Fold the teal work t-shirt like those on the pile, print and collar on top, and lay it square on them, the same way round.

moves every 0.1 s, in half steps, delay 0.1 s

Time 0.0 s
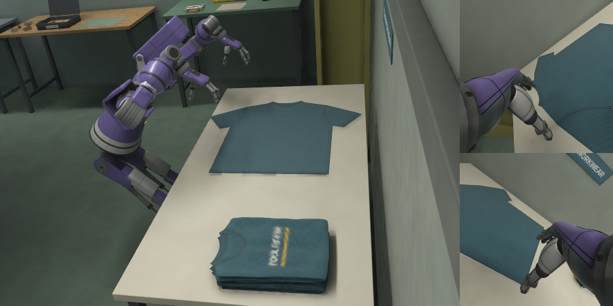C530 R447691705500600500598500479096t515488623i521606624m504606625r487607622e383676654 L480698822500600500402500521096t515512623i521394624m504394625r487393622e429689886

hold
R501500489500504500500
R504500473500510500500
R506500459500516500500
R506498450500518500500
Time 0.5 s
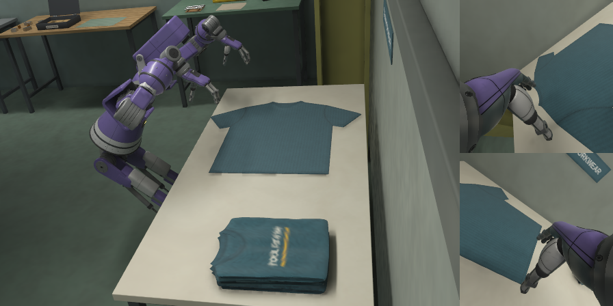C530 R447691700500600500596500472096t515488623i521606624m504606625r487607622e381677654 L480698822500600500402500521096t515512623i521394624m504394625r487393622e429689886

R506498443500522500500
R509498438500524500500
R510498432500526500500
R509498429498528499500
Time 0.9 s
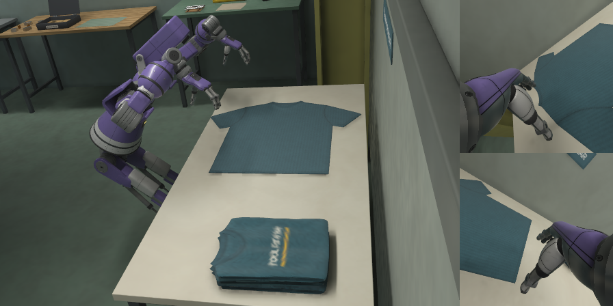C530 R449691687500600501590500457096t515488623i521606624m504606625r487607622e378680653 L480698822500600500402500521096t515512623i521394624m504394625r487393622e429689886

R509498427498528499500
R509498423499530502500
R510498421499530502500e492500498
R510498421498530499500
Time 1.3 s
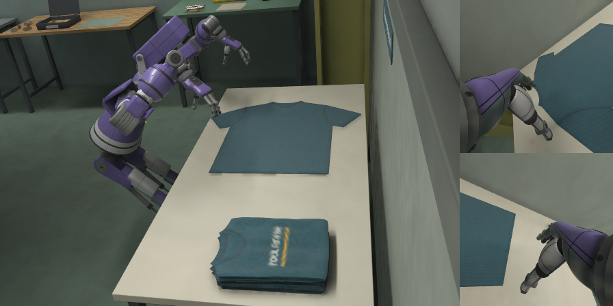C530 R451691671499600501579501439096t515488623i521606624m504606625r487607622e377681652 L480698822500600500402500521096t515512623i521394624m504394625r487393622e429689886

R510496425498530499500
R508498425498530499500
R510498430498528499500
R510498432498526499500
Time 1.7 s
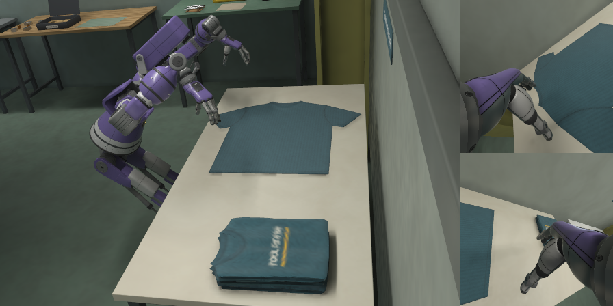C530 R453690655500600500564500423096t515488623i521606624m504606625r487607622e377681652 L480698822500600500402500521096t515512623i521394624m504394625r487393622e429689886

R508498435500524500500
R508498440500522500500
R506498448498520499500
R506498454498518499500
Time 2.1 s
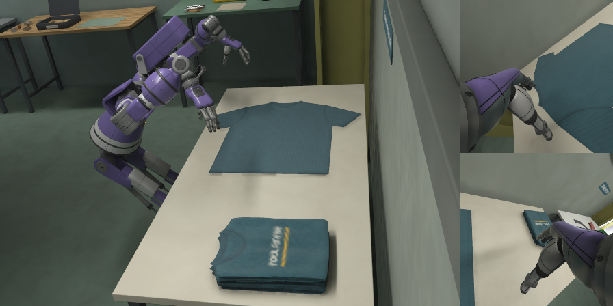C530 R455689643500600501551501414096t515488623i521606624m504606625r487607622e379681652 L480698822500600500402500521096t515512623i521394624m504394625r487393622e429689886

R505498471498512499500
R501500487
hold
R500500500
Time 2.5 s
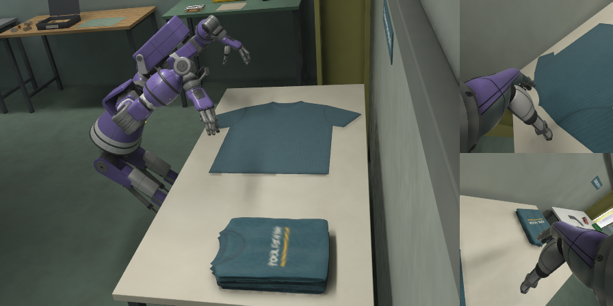C530 R455689639500600500546500411096t515488623i521606624m504606625r487607622e380681653 L480698822500600500402500521096t515512623i521394624m504394625r487393622e429689886

hold
hold
R500502500e496490500 L500502500e497496501
Re494486499 Le494492504
Re492484498 L500502500e490486507
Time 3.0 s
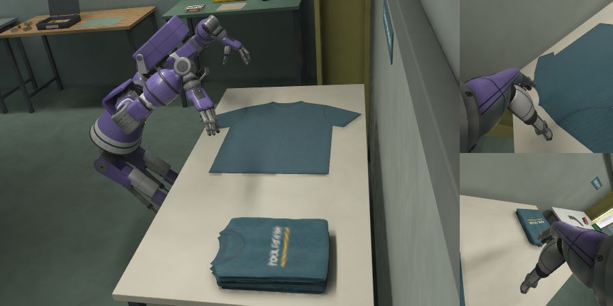C530 R455689639500600500546500411096t515488623i521606624m504606625r487607622e379679653 L480698822500600500402500521096t515512623i521394624m504394625r487393622e428688886

Re492484498 Le490482508
Re490480498 Le488478508
Re488478497 Le485476509
R500502500e486472498 Le484472510
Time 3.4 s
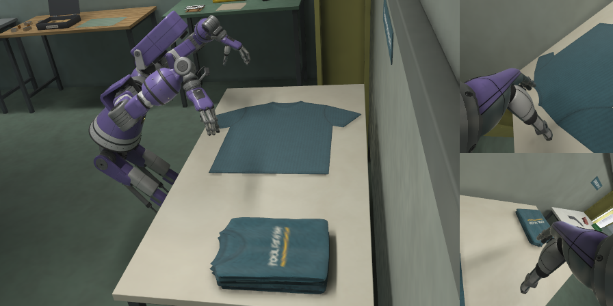C530 R455689639500600500546500411096t515488623i521606624m504606625r487607622e377675652 L480698822500600500402500521096t515512623i521394624m504394625r487393622e425683887

Re487472499 Le484470510
Re490474498 Le486474507
Re487470499 Le485468509
Re487468499 Le485466509
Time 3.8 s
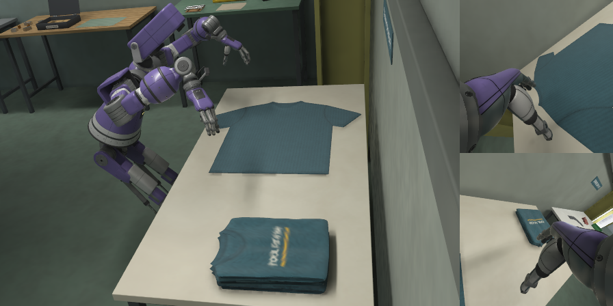C530 R455689639500600500546500411096t515488623i521606624m504606625r487607622e374669652 L480698822500600500402500521096t515512623i521394624m504394625r487393622e422677889

Re489470499 Le486468507
R500500500e492474498 Le489472506
Re494476499 Le489474504
R500498500e494478499 L500498500e492478503
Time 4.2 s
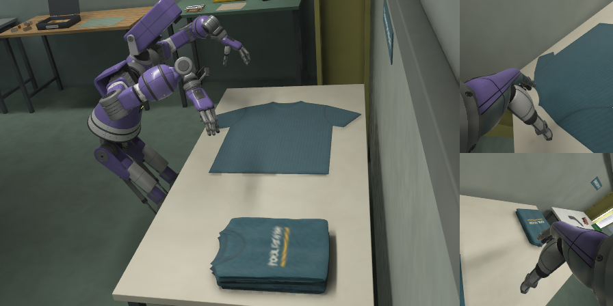C530 R455689639500600500546500411096t515488623i521606624m504606625r487607622e372664652 L480698822500600500402500521096t515512623i521394624m504394625r487393622e420671890

Re496482500 Le494484504
hold
hold
hold
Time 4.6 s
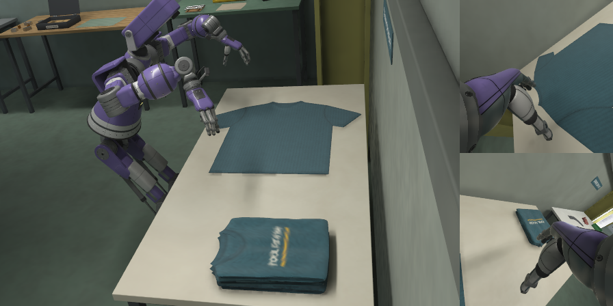C530 R455690639500600500546500411096t515488623i521606624m504606625r487607622e371662652 L480698822500600500402500521096t515512623i521394624m504394625r487393622e419669890

hold
hold
R499508513500496500500t500502501i500498501m500498500r500498500 L497510497500504500500t500498501i500502501m500502500r500502500
R500518524500490500500t500507501i500493501m500492500r500492500 L496524494500506500500t500493501i500507501m500508500r500508500
R500528533500486500500t500511501i500489501m500488500r500488500 L495536491500508500500t500489501i500511501m500512500r500512500
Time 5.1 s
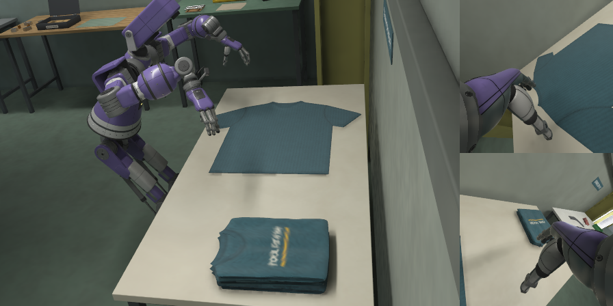C530 R455691641500600500549500413096t515491624i521602625m504603625r488603622e370662651 L479701821500600500403500524096t515509624i521398625m504397625r488397622e419670891

R501532536500484500500t500513500i500487500m500488500r500488500 L494538489500508500500t500487500i500513500m500512500r500512500
R499538539500482500500t500512500i500489500m500488500r500488500 L492544488500510500500t500488500i500511500m500512500r500512500
R499540541500480500500t500512500i500489500m500488500r500488500 L491548487500512500500t500488500i500511500m500512500r500512500
R499544546502478501500t500507500i500497500m500498500r500493500 L489552486500514500500t500493500i500503500m500502500r500507500
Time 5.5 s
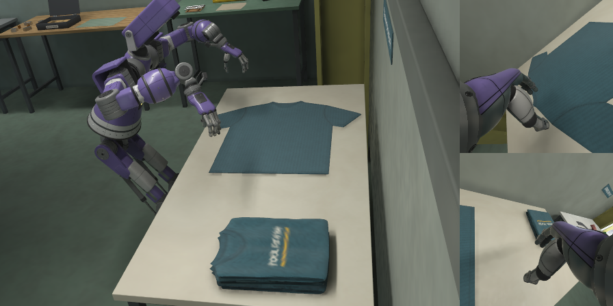C530 R455699649500600499560499420064t515507624i521586626m504587625r488586622e368665651 L478710818500600500405500531064t515493624i521414626m504414625r488413622e418672891

R500548547502478501500t501518499i500491500m500496500r500496500 L487550485500514500500t501481499i500509500m500504500r500504500
R500552548500478500500t500501500i500499500m500499500 L485554484500514500500t500499500i500501500m500501500
R500556548500476500500t500512498i500491499m500493499 L483556483498514499500t500488498i500509499m500507499
R498558547500476500500t499494500i500501500m500498500 L479558484498514499500t499507500i500499500m500502500
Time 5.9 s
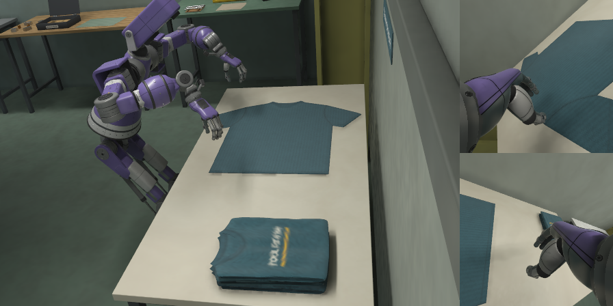C530 R455710659500600499572500431049t515517624i521580625m504583625r488583622e366667650 L475721815500600500408500540048t516482624i521420625m504417625r488417622e417674892

R497560545502476501500 L476558485500514500500
R498562543503476499500 L474556484500514500500e497506501
R499564541501476498500 L474554484500514500500
R498566539500476500500 L471554482500514500500
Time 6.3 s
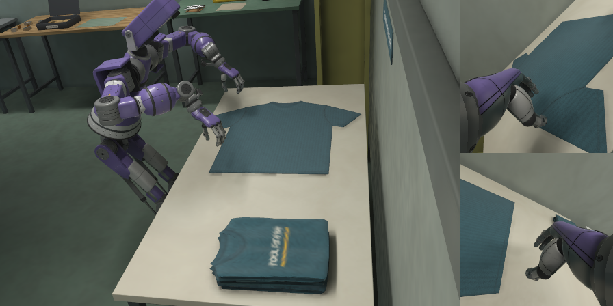C530 R455723668500600500583500445055t515512624i521581626m504582625r488583622e365670650 L470733812500600500413500549055t515488624i521419626m504418625r488417622e416676892

R497566534500476500500 L468554483500514500500
R497564530500476500500 L467548485500514500500
R496564527500476500500 L465546486500514500500
R496560522500478500500e504506500 L466540487500514500500
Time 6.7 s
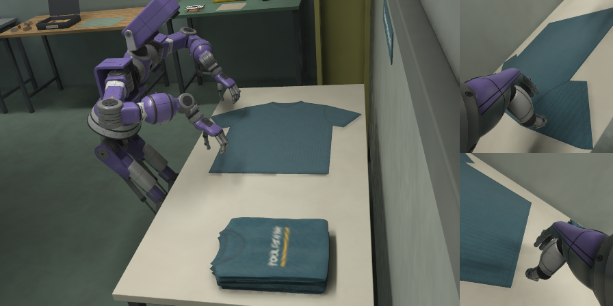C530 R454736675500600499592500460055t515512624i521582626m504582625r488583622e366673650 L463743809500600501418500558055t515488624i521418626m504418625r488417622e416679892

R497560521503480499500 L465538486499514502500
R497554516501482498500 L467532489500512500500
R496552514500484500500 L469530490500510500500
R498544510500484500500 L471526491500508500500
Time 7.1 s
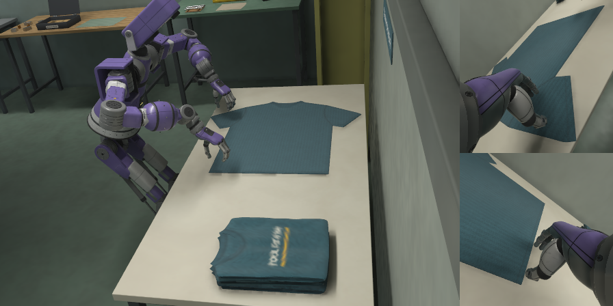C530 R454748679500600499596500472055t515512624i521581626m504582625r488583622e367675651 L456750806500600501424500565055t515488624i521418626m504418625r488417622e416682891

R499536506500488500500 L475520493500506500500
R499522502500492500500 L485510495500504500500
hold
L500500500
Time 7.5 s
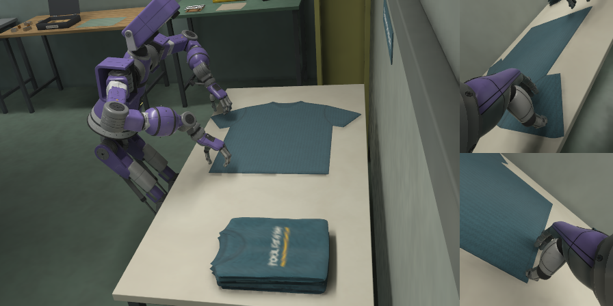C530 R453753679500600499598500479055t515512624i521581626m504582625r488583622e368676651 L453753805500600500426500567055t515488624i521418626m504418625r488417622e416683891

hold
R500500500
R500504500 L497504501
R500510500 L495510502
R499514502 L493514501
R500516500 L492516503
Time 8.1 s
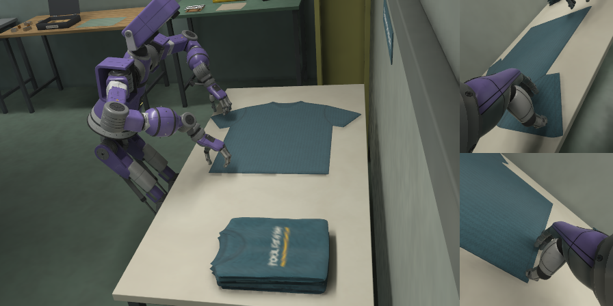C530 R453754680500600500598500479055t515512624i521581626m504582625r488583622e368677651 L452754805500600500426500567055t515488624i521418626m504418625r488417622e415684891

R500518500 L490518502
R502520501 L490520502
R502518501 L490520502
R500518500 L490518502
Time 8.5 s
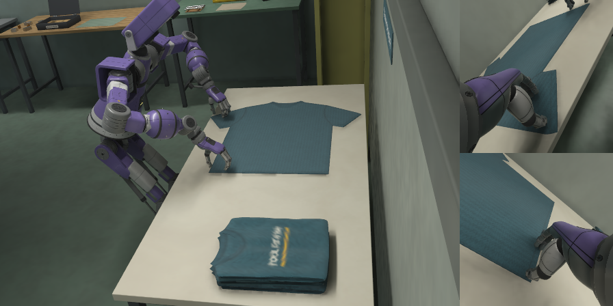C530 R454758680500600500598500479055t515512624i521581626m504582625r488583622e370678651 L450758806500600501426500567055t515488624i521418626m504418625r488417622e415685891

R500514500 L491514500
R500512500 L493512501
hold
hold
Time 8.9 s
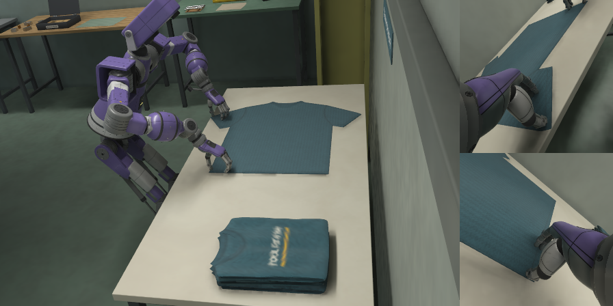C530 R454761680500600500598500479055t515512624i521581626m504582625r488583622e370679651 L449761806500600500426500567055t515488624i521418626m504418625r488417622e414686891

R500504500
Ri500501500 L500502500
Rt500503500i500497500m500497500r500497500 Lt500497500i500503500m500503500r500503500
R502504501t500505500i500495500m500495500r500495500 L501502498t500494500i500505500m500505500r500505500
R504504500r500495500 L503504497m500505500r500505500
R504504500t500504500i500495500m500495500r500495500 L503504497t500496500i500505500m500505500r500505500
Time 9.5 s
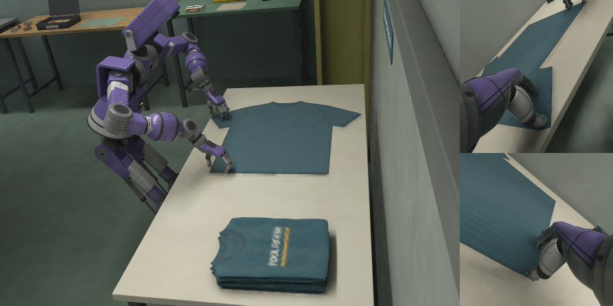C530 R454761680501600499598499479048t515515624i521578626m504578625r488579622e371679651 L449761806500600500426500567049t515485624i521421626m504421625r488421622e415686891

R503504499t500504500i500495500m500495500r500495500 L503504497t500496500i500505500m500505500r500505500
R503506499i500495500r500495500 L503504497i500505500m500505500r500505500
R505506498t500504500i500495500m500496500r500495500 L503504497t500496500i500506500m500505500r500505500
Rt500504500i500495500m500496500r500495500 L503504497t500496500i500506500m500505500r500505500
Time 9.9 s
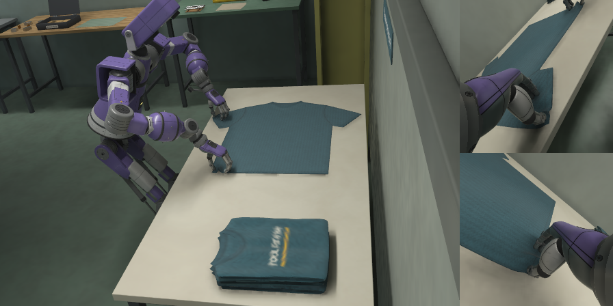C530 R455761679501600500598499479039t515519624i521573625m504573625r488573622e372679652 L449761805500600500426500567039t515481624i521426626m504426625r488427622e416687891

R503504497t500504500i500495500m500496500r500495500 L505504498t500496500i500506500m500505500r500505500
R503506497t500504500i500495500m500496500r500495500 L505504498t500496500i500506500m500505500r500505500
R505506498t500504500i500495500m500496500r500495500 L503504497t500496500i500506500m500505500r500505500
R504506500t500504500i500495500m500496501r500495500 L503504497t500496500i500506500m500505500r500505500
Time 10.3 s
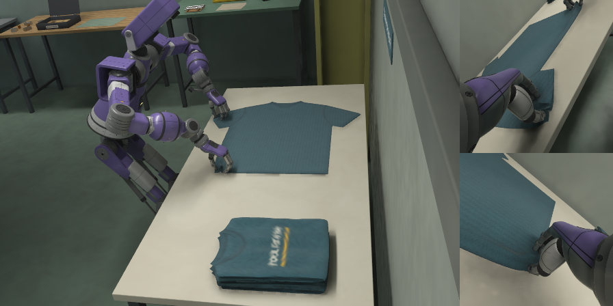C530 R457761679501600500598499479029t515524624i521567625m504568625r488566622e373680652 L450761804500600500426500567029t515476624i521432626m504432625r488434622e416687890

R503506499t500504500i500495500m500496501r500495500 L504504495t500496500i500507500m500505500r500505500
R503506499t500504500i500495500m500496500r500495500 L504504495t500496500i500507500m500505500r500505500
R503506499t500505500i500495500m500495500r500495500 L503504497t500495500i500507499m500505500r500505500
R503506499t500505500i500495500m500495500r500495500 L503504497t500495500i500507499m500505500r500505500e508496497
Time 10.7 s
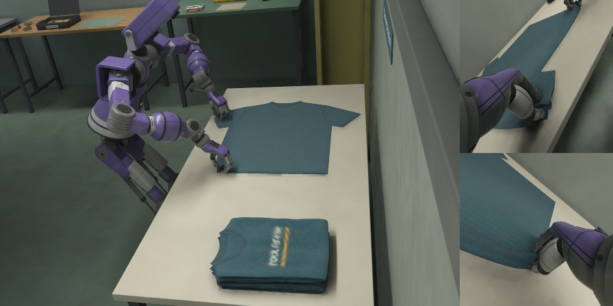C530 R458761679501600500598499479019t515528624i521561626m504562625r488560622e374680652 L451761803500600500426500567018t515472624i521440626m504438625r488440622e417688889

R503506497t500505500i500494500m500495500r500494500 L505504498t500495500i500507500m500505500r500505500
R503506497t500505500i500494500m500495500r500494500 L505504498t500495500m500505500r500505500
R503506499t500505500i500494500m500495500r500494500 L503504497t500495500i500506499m500505500r500505500
Rt500505500i500494500m500495500r500494500 Lt500494500i500507498m500505500r500506500
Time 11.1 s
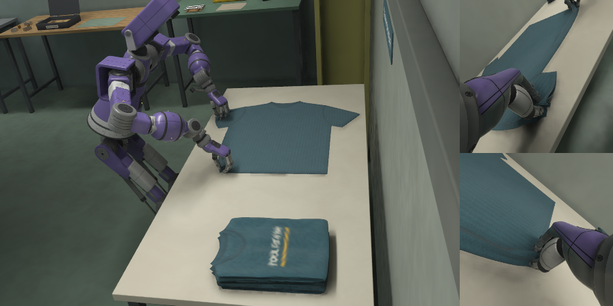C530 R459761679501600500598499479007t515534625i521555626m504556625r488552622e375679652 L452761803500600500426500567006t515466625i521447626m504444625r488447622e419687889

Rt500506500i500494499m500495500 Lt500493500m500505500r500506500
R498506499t499507500i500494499m500495500 Lt500492499m500506500
Rt499503499m500494499 Lt500497499m500506500
Rt500506498i500497499m500498499 Lt502481494i499509497m500505497
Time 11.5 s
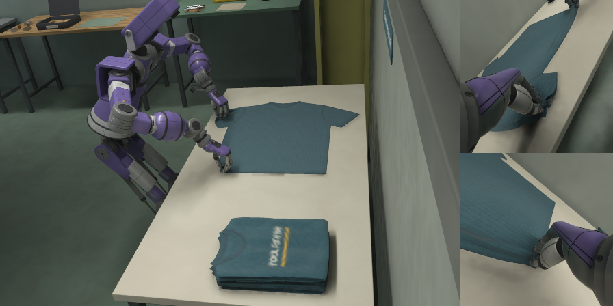C530 R459761679500600500598500479002t515535626i521552626m504552626r488547622e375679652 L452761802500600500426500567001t515465626i521449626m504449626r488453622e419687888

Rt501520493i499489496m500495497 Lt504467486i498517493m501508495
Rt503534486i498481492m501492495 Lt506457477i497523488m501511492
Rt505543478i497476488m501488494 Lm501511493
Rt505542478 Lt505457477m499512493
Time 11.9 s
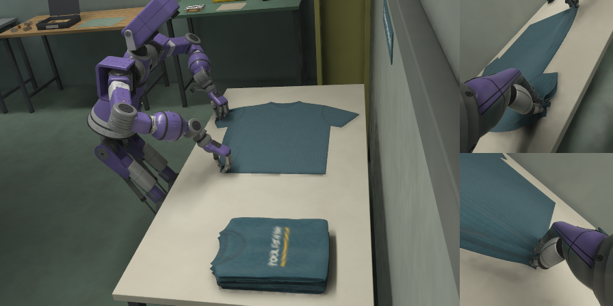C530 R459761679500600500598500479000t515536625i521550626m504551625r488547622e375679652 L452761802500600500426500567000t515464625i522450626m507450625r488453622e419687888

Lt505458478
Ri497476488
Rt505542478
Lm497512494
Rt505542478i496475487
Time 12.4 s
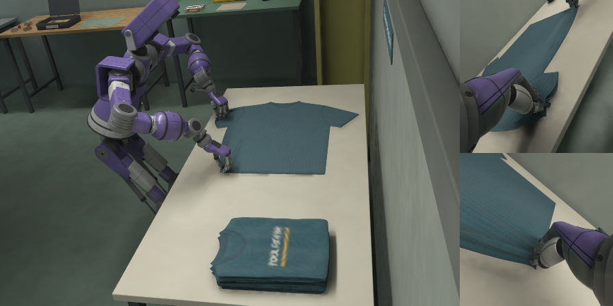C530 R459761679500600500598500479000t515537625i522551626m501550625r488547622e375679652 L452761803500600500426500567000t516463625i522450626m508450626r488453622e419687888

Rm504488494
hold
R499504497 L503498499
R499502497 L507488499500498500500
R499498497 L514476498500494500500
R498494499 L520468496500494500500
R500490500 L525462494500494500500
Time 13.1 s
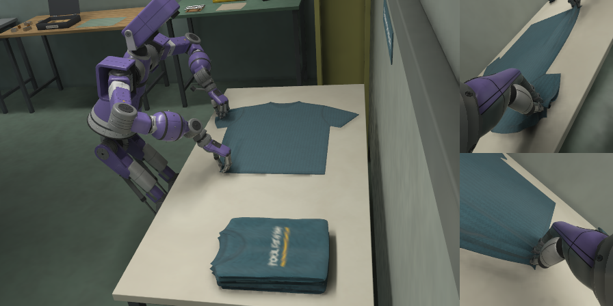C530 R459760679500600500598500479000t515538625i522551626m502549625r488547622e374679652 L454757802500600500424500565000t516463625i522450626m508450626r488453622e419686888

R503486499 L527462495500492500500
R503486499 L531460495500490500500
R503486499 L536460493500490500500
R503486499 L539462492500492500500
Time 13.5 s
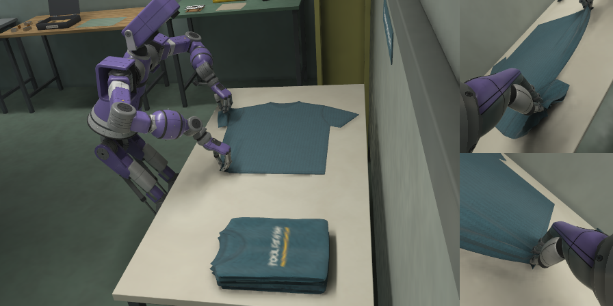C530 R459758679500600500598500479000t515538625i522551626m502549625r488547622e374678652 L460749801500600500421500561000t516463625i522450626m508450626r488453622e422684887

R505486498 L539464492500492500500
R505486498 L540466494500492500500
R505488498 L540468494500492500500
R505490498 L538472493500492500500
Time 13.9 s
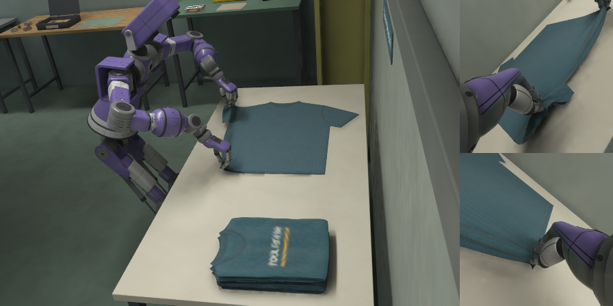C530 R460755678500600500598500479000t515538625i522551626m502549625r488547622e374677652 L468742800500600500417500556000t516463625i522450626m508449626r488453622e426683885

R507490499 L536474493500492500500e522490486
R507490499 L532476493500492500500
R504492500 L529480496
R503496499 L519486498500496500500
